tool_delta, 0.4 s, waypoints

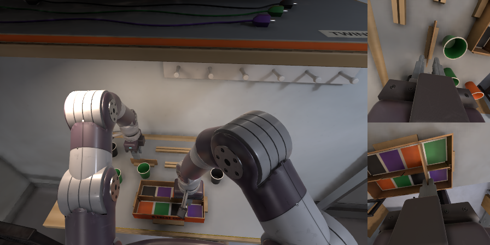R 15 669 270, -1 100 1, 100 1 -7, 2. L -212 672 484, 0 100 -1, -7 -1 -100, 23. Base. Camera 766, 0 70 72, 100 0 0

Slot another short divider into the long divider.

R501497516500500500498 L500500545 B500500500
